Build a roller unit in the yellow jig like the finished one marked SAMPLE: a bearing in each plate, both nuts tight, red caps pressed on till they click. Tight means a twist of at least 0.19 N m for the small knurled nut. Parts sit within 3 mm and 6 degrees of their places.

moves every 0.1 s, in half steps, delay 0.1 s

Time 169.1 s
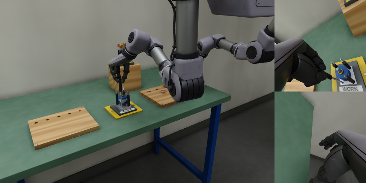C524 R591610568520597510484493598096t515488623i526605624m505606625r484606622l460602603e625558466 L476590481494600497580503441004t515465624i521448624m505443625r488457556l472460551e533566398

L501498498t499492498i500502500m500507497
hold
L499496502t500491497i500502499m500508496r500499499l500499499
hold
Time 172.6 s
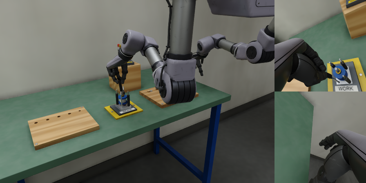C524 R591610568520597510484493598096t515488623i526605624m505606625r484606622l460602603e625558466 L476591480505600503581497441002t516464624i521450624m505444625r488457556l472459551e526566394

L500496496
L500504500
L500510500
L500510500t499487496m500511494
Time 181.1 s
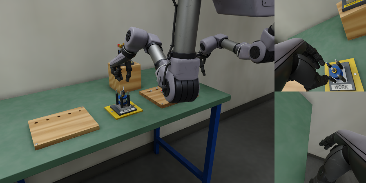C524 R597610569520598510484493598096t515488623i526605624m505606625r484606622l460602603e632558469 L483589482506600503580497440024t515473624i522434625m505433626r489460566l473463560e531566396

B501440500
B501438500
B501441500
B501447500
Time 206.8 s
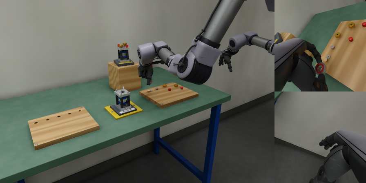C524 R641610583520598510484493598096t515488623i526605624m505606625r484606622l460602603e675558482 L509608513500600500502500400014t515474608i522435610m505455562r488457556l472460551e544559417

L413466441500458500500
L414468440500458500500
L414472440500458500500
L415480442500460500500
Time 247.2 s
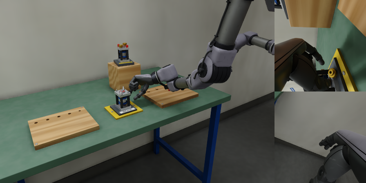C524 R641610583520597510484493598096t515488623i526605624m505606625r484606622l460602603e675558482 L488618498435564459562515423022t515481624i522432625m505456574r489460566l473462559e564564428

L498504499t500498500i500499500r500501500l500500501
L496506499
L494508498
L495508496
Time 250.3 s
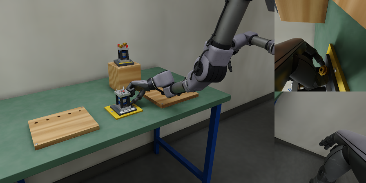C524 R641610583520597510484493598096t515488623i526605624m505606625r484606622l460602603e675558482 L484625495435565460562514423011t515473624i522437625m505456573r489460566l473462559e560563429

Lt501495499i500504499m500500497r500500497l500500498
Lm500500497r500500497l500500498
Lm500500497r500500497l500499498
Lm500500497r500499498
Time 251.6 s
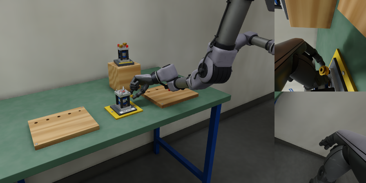C524 R641610583520597510484493598096t515488623i526605624m505606625r484606622l460602603e675558482 L489618498435565460562514423011t515472624i522437626m505456566r488459558l473461554e564564428

hold
L517484513506508489500
L536472522513520477500
L554478531518530464500t501494498l500500499
L564488539519536456500t501493498i499507498m500499499l500499499
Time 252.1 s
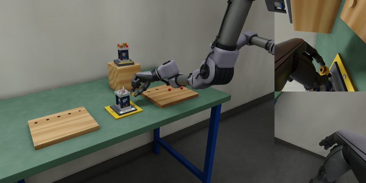C524 R641610583520598510484493598096t515488623i526605624m505606625r484606622l460602603e675558482 L492615501438572468558513419011t515472624i522437626m505456566r488459558l473461554e566565424

L568494545518538451500t501492498i499508497m500499498r500499499l500499498
L568502547517540449500t502491498i499509497m500499498r500499498
L564512546513538449500t502489497i499510496m500500498
L555520540509534454500t502488497i499511496m500500498l500499499
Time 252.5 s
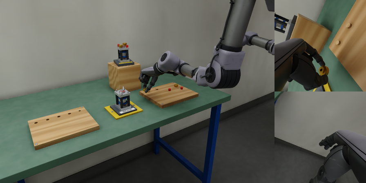C524 R641610583520597510484493598096t515488623i526605624m505606625r484606622l460602603e675558482 L508615511462592493536508407011t515472624i522437625m505455565r488458557l472460552e568565419

L539532528505522470500r500499499
L518540513503510486500
L509532504t503488497
hold
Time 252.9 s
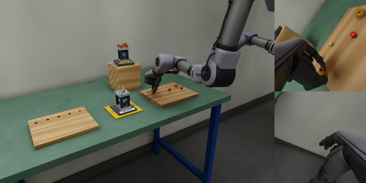C524 R641610583520597510484493598096t515488623i526605624m505606625r484606622l460602603e675558482 L517621518483598502522506403010t514472624i522438625m505455563r488457556l472459551e565565421

Lt503490498i499509498
Lt502494499i499505499
Lt502496499i500504499m500500501r500501501l500501501
L498504499i499505498m500500502r500501502
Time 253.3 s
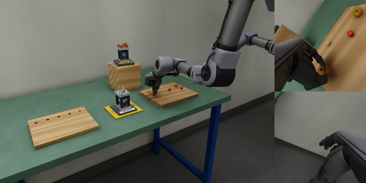C524 R641610583520597510484493598096t515488623i526605624m505606625r484606622l460602603e675558482 L517623518483599503521506403011t515472624i522437626m505455563r488457556l472459551e565565421

L498508499l500501501
L498510499m500500502
L501510498498500499500
L501508498
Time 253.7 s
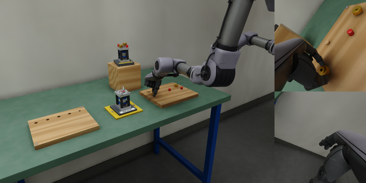C524 R641610583520597510484493598096t515488623i526605624m505606625r484606622l460602603e675558482 L517624518483599503521506403012t516473624i522437625m505455565r488458558l472461552e565565422

L500500500500500500500t501494499l500500501
Li500506499
Lt501493499m500500499
Ll500500499
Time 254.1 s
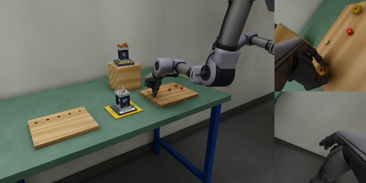C524 R641610583520597510484493598096t515488623i526605624m505606625r484606622l460602603e675558482 L517624518484599502521506402011t516472624i522437625m505455566r488458558l472461553e565565422

hold
hold
Lt500495499i499505499
Lt500498500i500502500
Lt500501500i500499500
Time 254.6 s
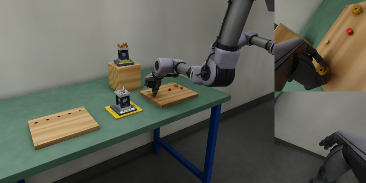C524 R641610583520597510484493598096t515488623i526605624m505606625r484606622l460602603e675558482 L517624518484599502521506402011t515472624i522437626m505455565r488458558l472461552e565565422

hold
Lt500502500
Li500499500
Lt500504500i500497500
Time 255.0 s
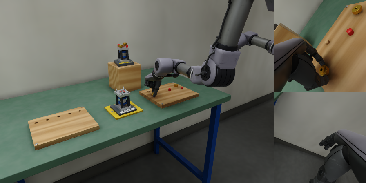C524 R641610583520597510484493598096t515488623i526605624m505606625r484606622l460602603e675558482 L517624518483599502521506402013t515473624i522435626m505455565r488458558l472461552e565565422

Lt501507500i501494500m500501503r500501502l500501502
Lt500508500m500501505r500501505l500501504
Lt500507500m500501507r500501505l500501505
Lm500500506r500501505l500501505
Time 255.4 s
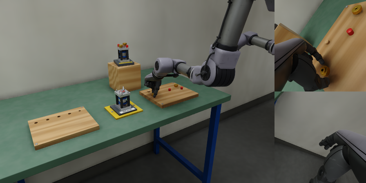C524 R641610583520597510484493598096t515488623i526605624m505606625r484606622l460602603e675558482 L517624518483599502521506402022t516480624i523429626m505456569r488459561l473462555e565565422

hold
Lr500501502
Lt500501500m500500501l500500501
L497500503501500498500t499500501r500500501
L473498522500500496500
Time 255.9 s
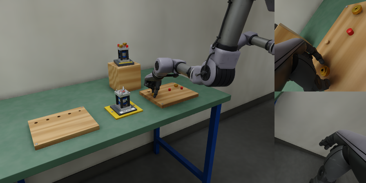C524 R641610583520597510484493598096t515488623i526605624m505606625r484606622l460602603e675558482 L517624518484599502521506402024t515482624i523429626m505456574r489460565l473462559e565565422

L443498543501500492500t500498500
L423498556502500490500t500497500
L417498561502500490500
L412500567500500489500t500497500
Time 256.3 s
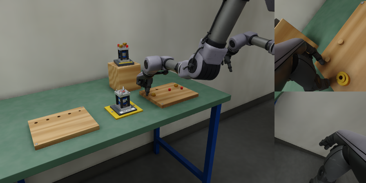C524 R641610583520597510484493598096t515488623i526605624m505606625r484606622l460602603e675558482 L505624527490599502522505402023t515481625i523430626m505457574r489460566l473462560e556562431

L416498564502500490500
L429496552501498492500
L450498537500498496500
L458498533501500496500
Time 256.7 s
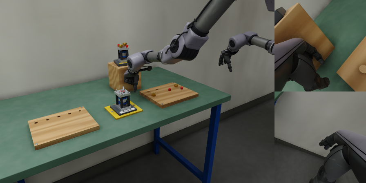C524 R641610582520597510484493598096t515488623i526605624m505606625r484606622l460602603e675558482 L490625538497600503523504403021t515478625i523429626m505457573r489460566l473462560e542549453

L455488539
L459476540e462392601
L488478521500500500500t500499500i500499500 B500500500
Lt499498501
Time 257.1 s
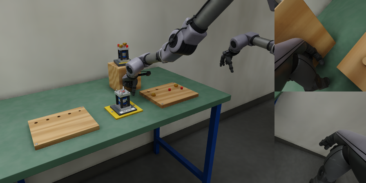C524 R642610582520597510484493598096t515488623i526605624m505606625r484606622l460602603e675558482 L487629537494600507523508403019t516479624i522432626m505458572r489460565l473462560e540544459

L492482521t499498500i500497500
Lt500499500r500499502
Li500495500m500497504
L491486518
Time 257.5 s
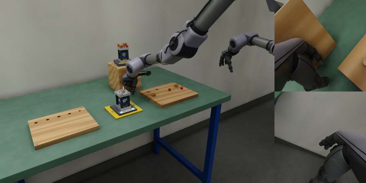C524 R641610582520597510484493598096t515488623i526605624m505606625r484606622l460602603e675558482 L487628538494599509522510403016t515477625i522433625m505459571r489461565l473462560e541547456

L492484516i500494500m500496505r500499503
L492484514i501493500r500498502
L494486515m500496505r500498502
L494486515m500495505
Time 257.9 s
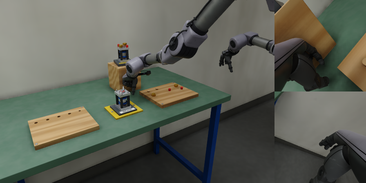C524 R641610582520597510484493598096t515488623i526605624m505606625r484606622l460602603e675558482 L488628537495600507523508403017t515477625i522431625m505458573r489460566l473462560e541547455

L495486513i500495501m500495505
L495486513
L497486514
L498488512
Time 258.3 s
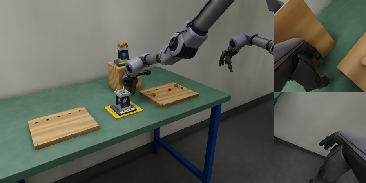C524 R641610582520597510484493598096t515488623i526605624m505606625r484606622l460602603e675558482 L488628537496600507523508403020t515477625i523426626m505456574r489459568l473462560e541547455

L498488510t500502500i500501500m500496504r500501500
L499482502i500502500r500501499
L504472491i500502500
L504456484i500502500
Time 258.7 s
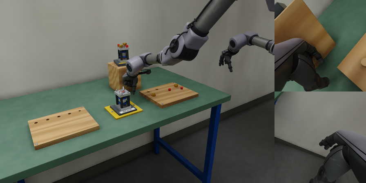C524 R641610582520597510484493598096t515488623i526605624m505606625r484606622l460602603e675558482 L488626536496600507523508403022t515478625i523428626m505455576r489460567l473462560e541548452

L506444483m500499501r500500499
L516442480499500491500m500502498
L527450480501502481500m500503497
L532468478501502470500m500503497
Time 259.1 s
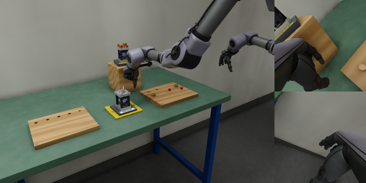C524 R641610583520598510484493598096t515488623i526605624m505606625r484606622l460602603e675558482 L491614532499600507523507403022t515478625i523429626m505454577r489460566l473462560e541553441

L539484476501502464500m500502498
L542494473500502461500
L545500472500502460500
L542506473500502461500
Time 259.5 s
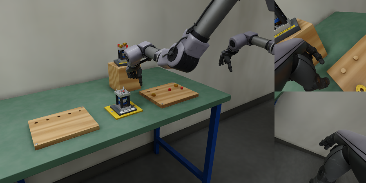C524 R641610583520598510484493598096t515488623i526605624m505606625r484606622l460602603e675558482 L500611527525597507523502403021t515478625i523429626m505456575r489460566l473462560e537553434

L542508473500502461500
L544514474500500461500
L542518475500500461500
L534524477500502466500
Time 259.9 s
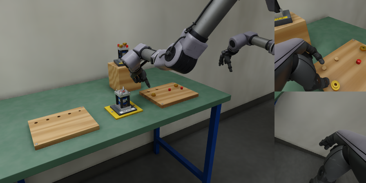C524 R641610583520598510484493598096t515488623i526605624m505606625r484606622l460602603e675558482 L510613522550586507522495403021t515478625i523429626m505456575r489460566l473462560e534553429

L528528483499502474500
L517520489499500485500
hold
hold
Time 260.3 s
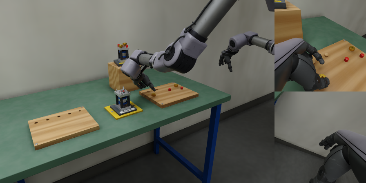C524 R641610583520597510484493598096t515488623i526605624m505606625r484606622l460602603e675558482 L516617519564577507520492402021t515478625i523429626m505456575r489460566l473462560e533552429

hold
hold
L501504498
L501510498
L501512496
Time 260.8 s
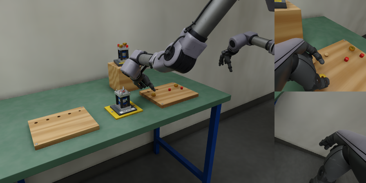C524 R641610583520597510484493598096t515488623i526605624m505606625r484606622l460602603e675558482 L516617519564577507520492402021t515478625i523429626m505456575r489460566l473462560e533552429

L500510496
L500510496
L501512498
L500512500
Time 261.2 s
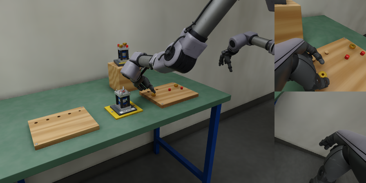C524 R641610583520597510484493598096t515488623i526605624m505606625r484606622l460602603e675558482 L516619518564577507520492402021t515478625i523429626m505456575r489460566l473462560e534552429

L500512500
L500510500
L500512500
L500512500
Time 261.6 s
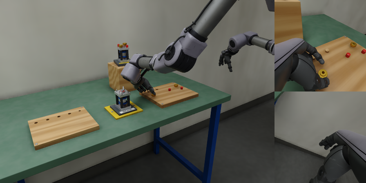C524 R641610583520597510484493598096t515488623i526605624m505606625r484606622l460602603e675558482 L516622518564577507520492402021t515478625i523429626m505456575r489460566l473462560e534552431

L500510500
L500510500
L500512500
L500512500
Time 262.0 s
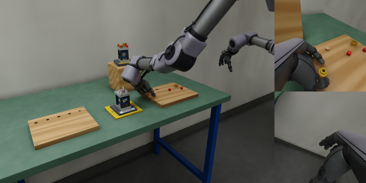C524 R641610583520597510484493598096t515488623i526605624m505606625r484606622l460602603e675558482 L516624518564577507520492402021t515478625i523429626m505456575r489460566l473462560e534552433

L500510500
L500500500
hold
Lt499499500
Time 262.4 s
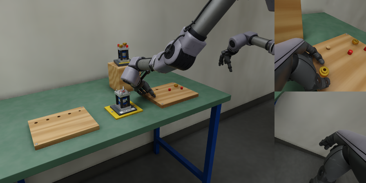C524 R641610583520597510484493598096t515488623i526605624m505606625r484606622l460602603e675558482 L516626518564577507520492402021t516479625i523429626m505456575r489460566l473462560e534552434

hold
hold
hold
L500502500494500500500
L501504498489500500500
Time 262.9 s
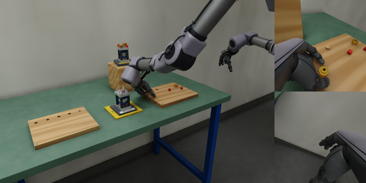C524 R641610583520597510484493598096t515488623i526605624m505606625r484606622l460602603e675558482 L516626518564577506520491402021t515478625i523429626m505456575r489460566l473462560e534552434

L501502498491500501500
Li500499500
hold
L501504498
Lt500498500i500502500
Lt500494500i499505500
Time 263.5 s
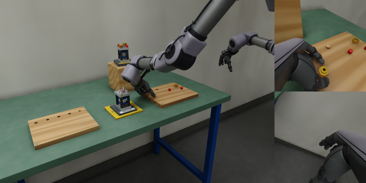C524 R641610583520597510484493598096t515488623i526605624m505606625r484606622l460602603e675558482 L516625518564577503520487403020t515478625i523429626m505456575r489460566l473462560e535552435

hold
Lt500495500i499506500
Lt500495500i499506500
Lt500495500i499506500
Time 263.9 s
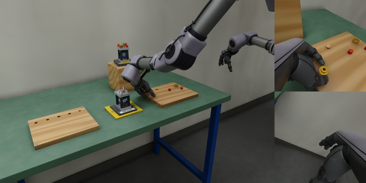C524 R641610583520597510484493598096t515488623i526605624m505606625r484606622l460602603e675558482 L516625518563577503520487403012t515472625i522433626m505456575r489460566l473462560e535552435

Lt500500499
Lt501495499i500507498m500500499
Lt501490497i499511496m500500497r500500497l500500498
Lt502486496i499514495
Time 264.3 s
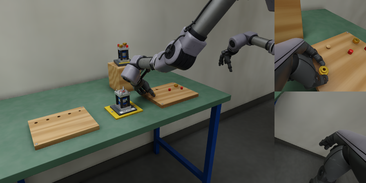C524 R641610583520597510484493598096t515488623i526605624m505606625r484606622l460602603e675558482 L516625518563577503520487403010t515471625i522436626m505456574r489460566l473462559e535552435

Lm500500497r500500497l500500497
Lm500500497r500500497
Lm500500497l500500498
Lm500500497r500500497l500500498
hold
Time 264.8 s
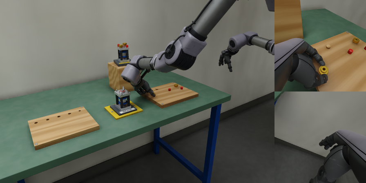C524 R641610583520597510484493598096t515488623i526605624m505606625r484606622l460602603e675558482 L516626518564577503520487403009t515470624i522436626m505456569r489460561l473462556e535552435

Lm500500497r500499497l500499498
hold
Lm500500497r500499498l500499498
hold
L501500496499502502500m500499498r500499498l500499498
L501490496503502514500
